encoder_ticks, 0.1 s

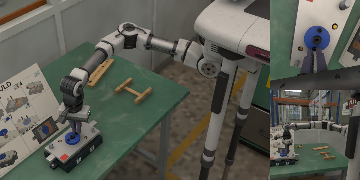R joints -14 98 -95 88 -82 85 -17, 545 484 889, 1 1 -100, 88 48 2, 9. Torso joints 605. Base. Camera -254 1119 1935, 48 -60 -64, -78 -62 0
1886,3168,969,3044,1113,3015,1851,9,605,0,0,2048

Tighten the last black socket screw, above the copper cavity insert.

1885,3180,957,3050,1128,3003,2184,0,605,0,0,2048
